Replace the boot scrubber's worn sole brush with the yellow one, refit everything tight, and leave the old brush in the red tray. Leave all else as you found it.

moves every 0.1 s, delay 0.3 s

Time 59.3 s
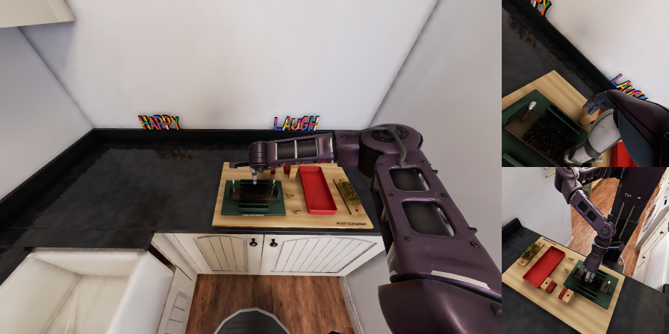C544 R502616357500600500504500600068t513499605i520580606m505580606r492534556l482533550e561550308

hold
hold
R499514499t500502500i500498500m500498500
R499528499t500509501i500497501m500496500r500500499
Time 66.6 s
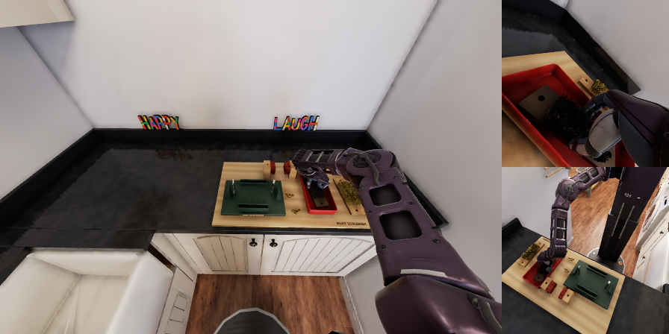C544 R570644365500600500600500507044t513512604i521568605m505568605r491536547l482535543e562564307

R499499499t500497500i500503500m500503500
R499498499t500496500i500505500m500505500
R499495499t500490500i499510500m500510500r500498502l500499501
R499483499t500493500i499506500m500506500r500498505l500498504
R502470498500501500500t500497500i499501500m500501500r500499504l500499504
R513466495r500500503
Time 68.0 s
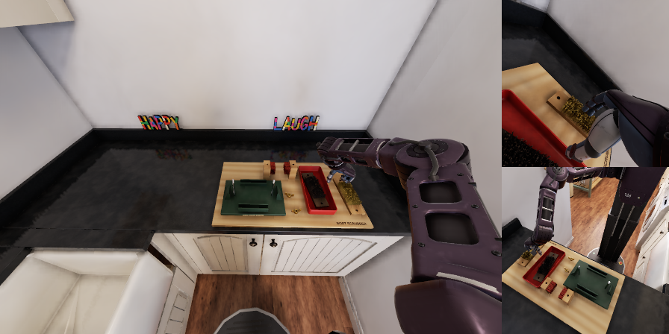C544 R590629359500600500600500505059t513503605i520575606m505576606r492534554l482533548e579552299

R505506497e502507499
R500503499e502507498
R499501499e502506498
R499500499
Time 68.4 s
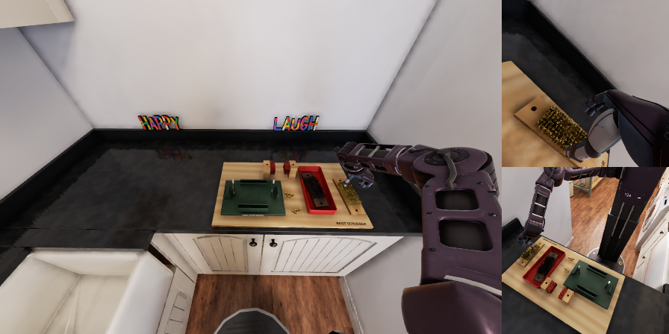C544 R604632356499600500600501503059t513503605i520575606m505576606r492534555l482533549e584554295

hold
hold
hold
hold
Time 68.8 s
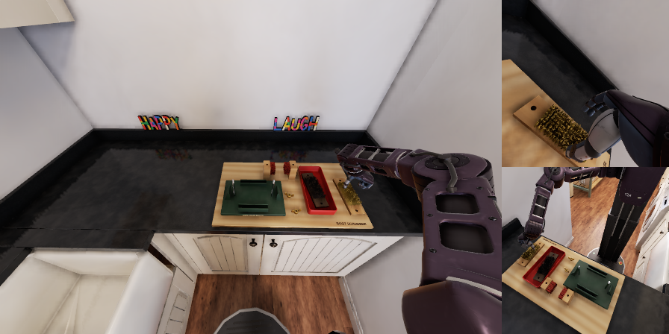C544 R604633355500600500600500503059t513503605i520575606m505576606r492534555l482533550e585556295

R498511500500501500500t500496500i500503500m500503500
R498523500
R498528501500502499500t500497500
R499523501
R499515500
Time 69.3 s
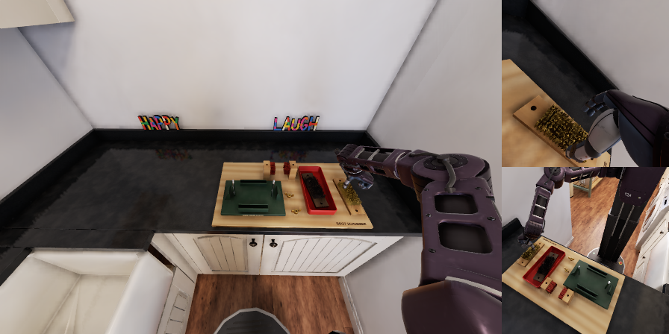C544 R604635356500600500600500502060t513503605i520576606m505576606r492534555l482533550e584557295

R499508498
R499502498
hold
hold
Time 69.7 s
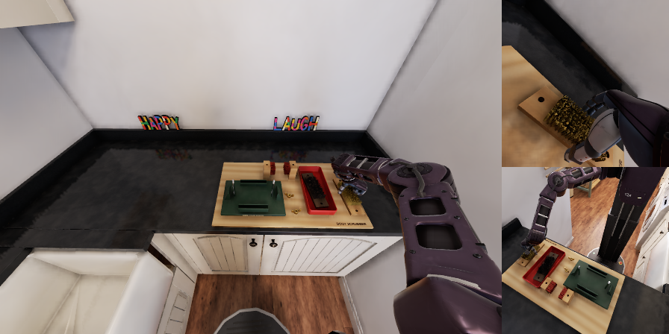C544 R604645356500600500600500501066t513500605i520578606m505578606r492534555l482533550e580565297

Rt500504500i500496500m500495500
hold
Rt500504500i500496500
Rt500504500i500496500m500495500
Rt500504500i500496500m500495500
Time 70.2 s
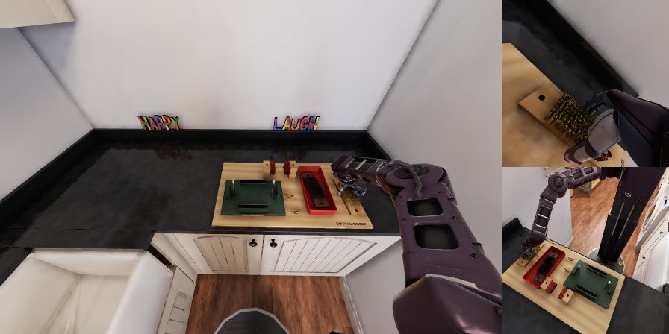C544 R604645356500600500600500501064t513501605i520577606m505577606r492534555l482533550e579565298

Rt500504500i500496500m500495500
Rt500504500i500496500m500499500
Rt500504500i500496500
R499499499t500504500i500496500
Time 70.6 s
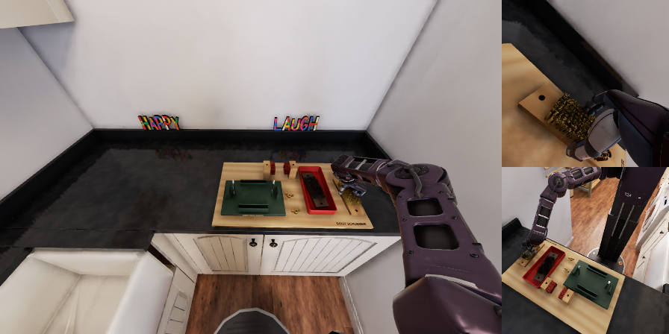C544 R604645356500600500600500501053t513506605i520572606m505571606r492534555l482533550e579565298

Rt500506500m500496499
Rt501520497i499491498m500489497r500500498l501500499
Rt502532492i499484497m499483495l501500498
Rt503536490i499482497m499483495r500500498
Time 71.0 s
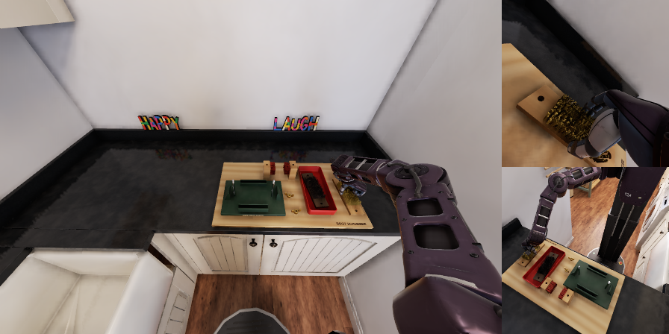C544 R604645356500600500600500501048t513509605i520568606m505570606r492534555l482533550e579565298

R499495499t503536489i499480496m499481495r500500498l501500498
R498488499500499500500i498480496r500500498l500500498
R495473499500493500500r500500498
R490458498500486500500r500500498l500500498
R480452498500482500500
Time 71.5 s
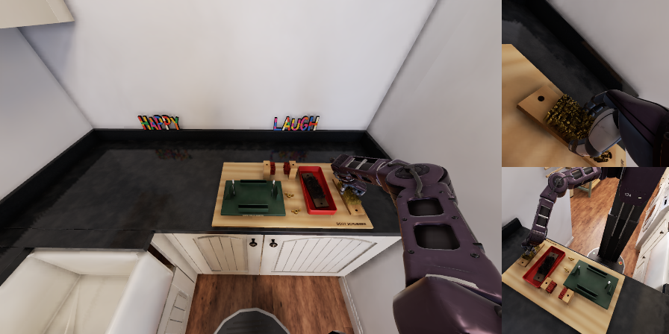C544 R604645356500600500600500501044t513511605i520567605m505568605r492534552l482533547e579565297

R470452497500480500500r500500498l500501498
R461459498500480500500
R455464498500480500500
R451471498499480500500r500501498l500501499
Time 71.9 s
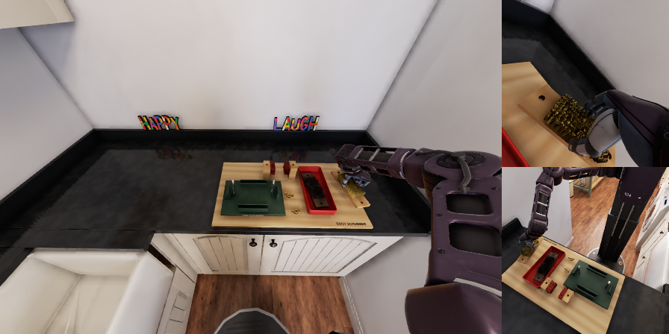C544 R598629356500600500598500520044t513511605i519567605m505567605r492534550l482533545e586554293

R448475498499480501500
R446479498500479501500
R445482499500479500500
R444485498500480500500
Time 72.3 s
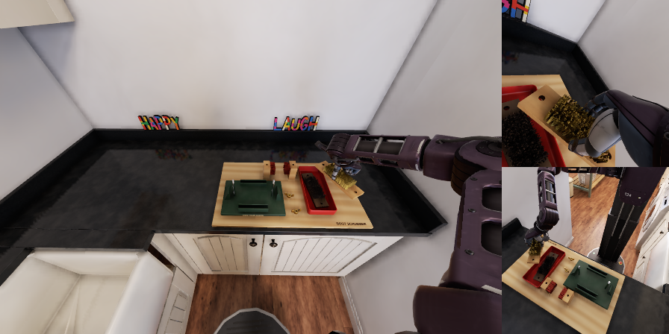C544 R581615356501600500588500547044t513511605i519567605m505567605r492534548l482535544e589544290

R444487498500480500500r500501499
R443490497500480501500
R443492498500480501500
R442494498500479500500
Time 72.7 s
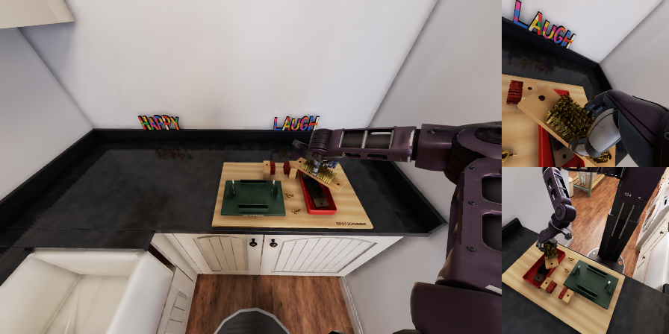C544 R559609356500600500571500570044t513511605i519567605m505567605r492535547l482535543e586540292

R443496498500480500500e475494514
R443499497500480500500e473495514
R443501497500480501500
R443504497500479500500
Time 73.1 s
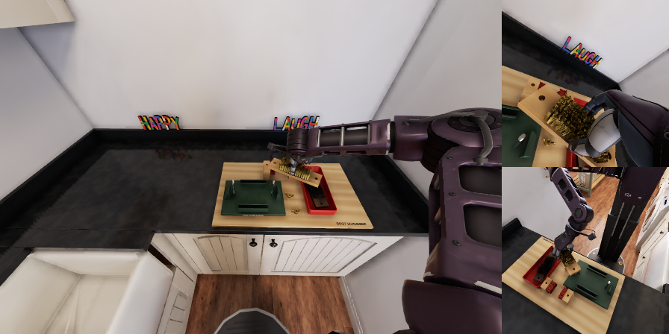C544 R536606356500600500548500588044t513511605i519567605m505567605r492536547l482535543e578538298

R446507498500480500500
R453513498500482500500
R464517498500485501500
R479515498500491501500
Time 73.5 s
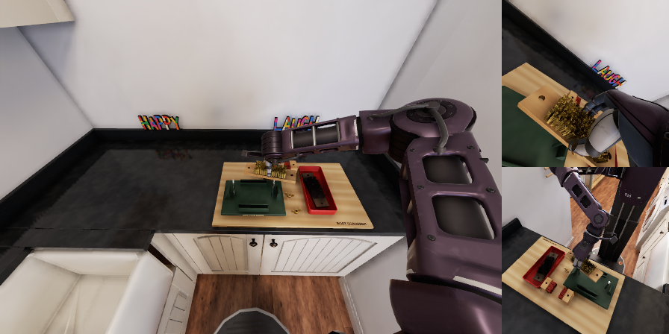C544 R513607356501600500522500598044t513511605i519567605m505567605r492536547l482535543e566537304

R492509498
R499504499
hold
hold
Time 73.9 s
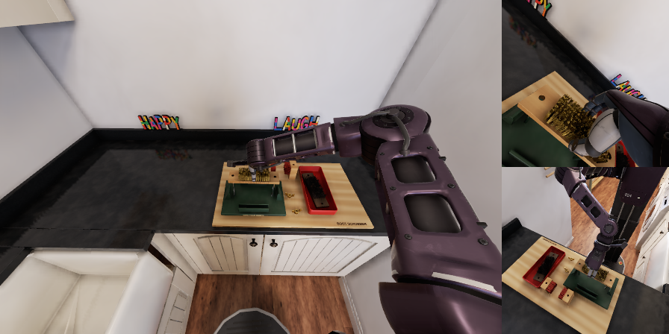C544 R501613356500600500505500600044t513511605i519567605m505567605r492536547l482535543e558541308

hold
Rt502536489m500482495l502498502
hold
Rl501498502
hold
Rl501499501
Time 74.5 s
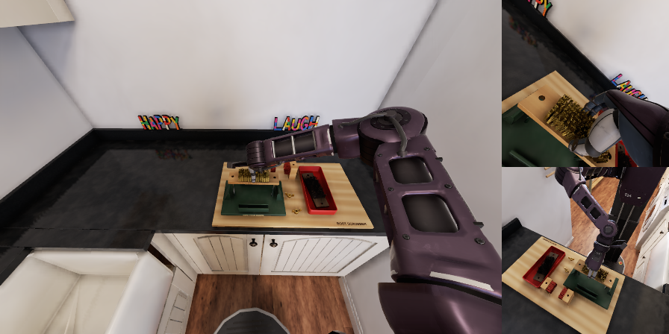C544 R501614356500600500505500600044t513511605i519567605m505567605r492536547l482535544e558542308

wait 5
R499501498501499500500
R499503498
R499505499
R499505500
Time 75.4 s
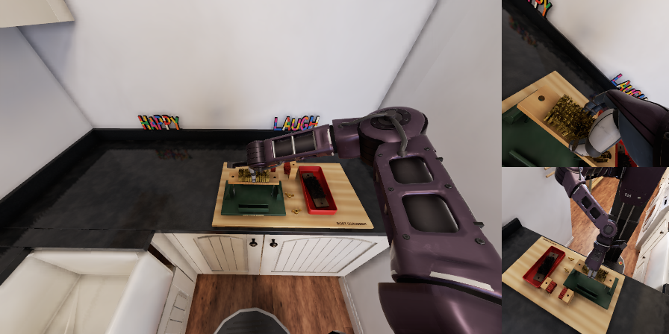C544 R501614356500600500505500600044t512511605i519567605m505567605r492536547l483532546e558542308

R498505499
R499505498
R499505498
R499503499
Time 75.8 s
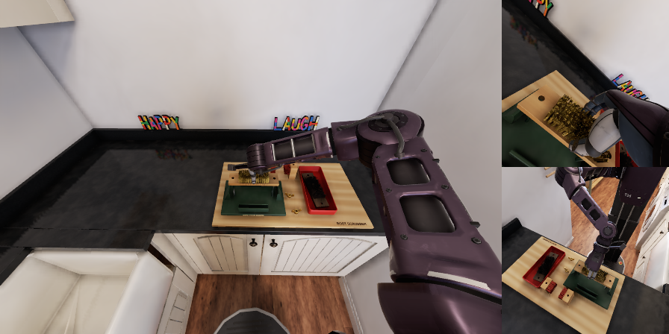C544 R501616356500600501504500600044t512511605i519567605m505567605r492536547l483532546e558543308

R499501499
hold
hold
hold
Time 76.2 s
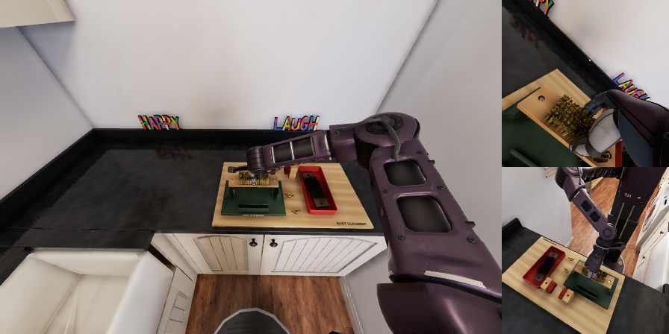C544 R501618356500600500504500600044t512511605i519567605m505567605r492536547l483532546e557545309

R499514499
R499529499
R499540499
R499542499
R499537498500500500500e491524502
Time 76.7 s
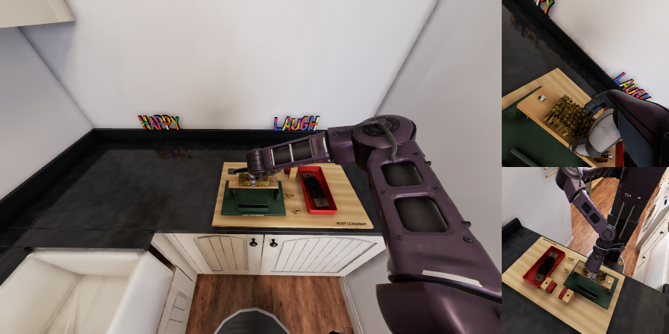C544 R501622356500600500504500600044t512511605i519567605m505568605r492536547l483532546e557546309

R499529498e492517501
R499516499
R499507499
hold
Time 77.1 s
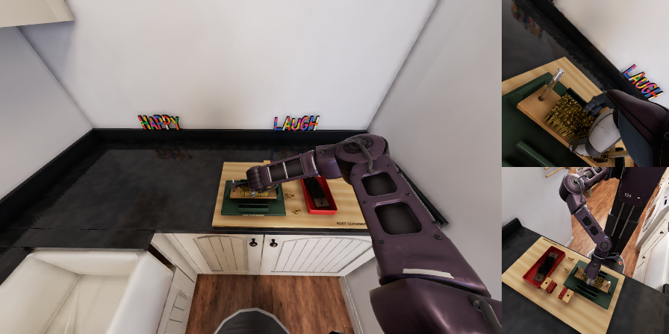C544 R501638356500600500504500600044t512511605i519567605m505568605r492536547l483532546e554556310

hold
hold
R499500499t501521497i499489499m500490498l499500500
Rt500502500i500499500m500499500l499500500
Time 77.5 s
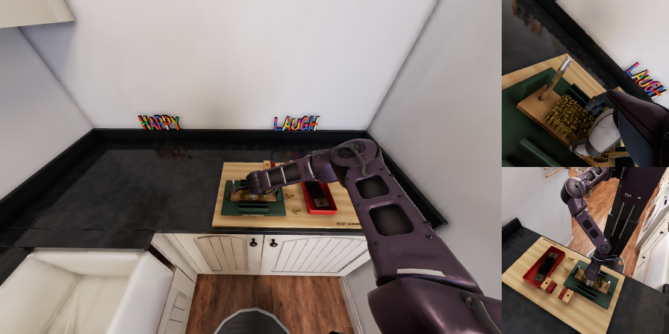C544 R501641356500600500504500600044t512511605i519567605m505568605r492536547l483532546e553560310

Rt500498500i500502500m500502500l501500500
R499498498t500497500i500504500m500504500l501500500
Rt500490499i500509500m500509500r500500501l501500501
R499495499t500487499i500514500m500514500r500497503
R499485499t501491500i500508500m500508500r500498505l500501503
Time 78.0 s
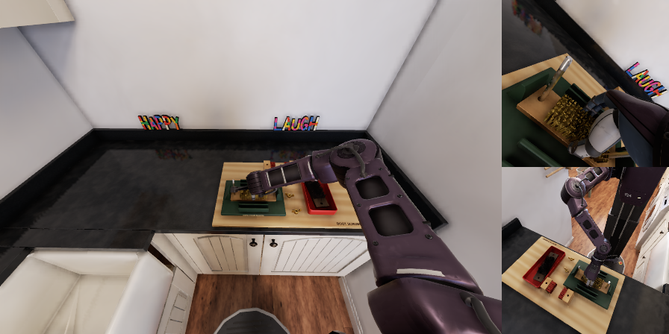C544 R501641356500600500504500600048t512508605i519569605m505569605r492536547l483532546e553560310

R500473500t501497500i500502500m500502500
R504463507t500501500l500500502
R508462515t500502500r500501503
R513467527l500500501
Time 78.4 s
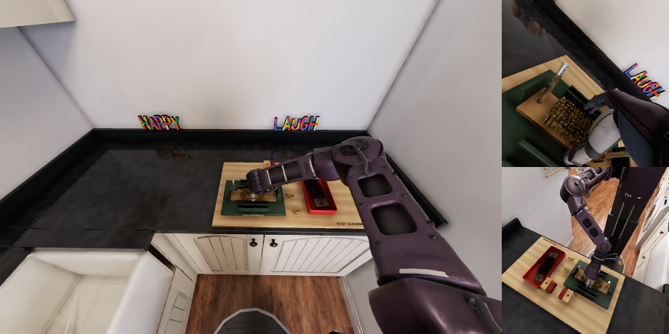C544 R501638356500600500504500600072t513497604i519581606m505581605r492533550l483532548e553558310

R517475535r500500503
R520484541
R520490542l500500501
R521495542
